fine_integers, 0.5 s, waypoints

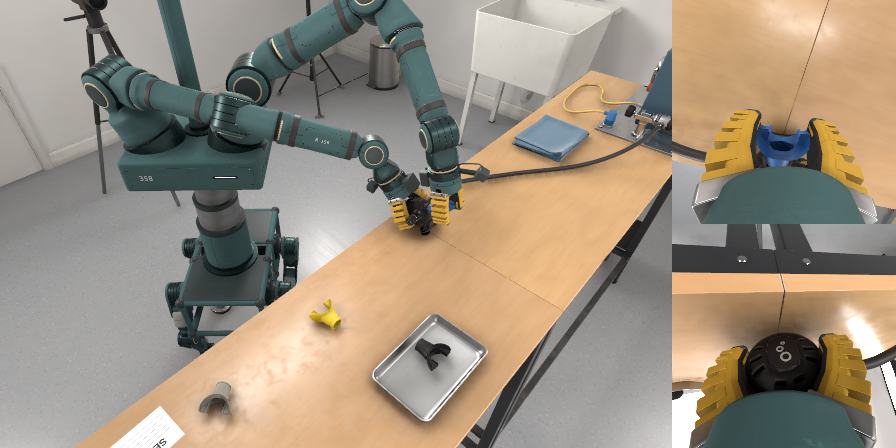R 304 591 28, 25 56 -79, -87 50 8, 67. L 355 659 80, 16 22 -96, 81 -59 1, 48. Camera 1168 415 781, -74 -2 -67, -1 100 -2
30428,59106,2848,-12566,22327,5221,6714,35505,65878,7977,-26737,-13600,-3715,4848

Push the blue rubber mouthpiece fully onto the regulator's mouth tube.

30801,59322,2848,-12586,22364,5267,5320,35081,65290,7377,-27881,-13604,-4526,3908
